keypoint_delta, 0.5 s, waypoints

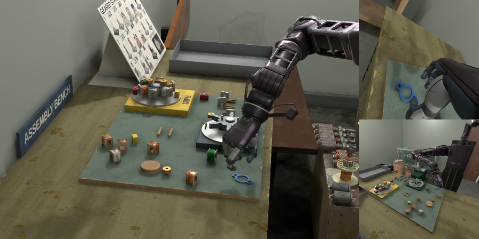R 163 691 1209, 0 100 0, -69 0 -72, 28, tips 13 12 91, 13 67 91, 5 36 62, -9 34 56, -18 33 50. Base. Camera 734, 1 43 90, 100 -3 0

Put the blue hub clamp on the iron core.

R506536497493500496502499504t500504500i500495500m500501499r500500500l500500500 B500500500
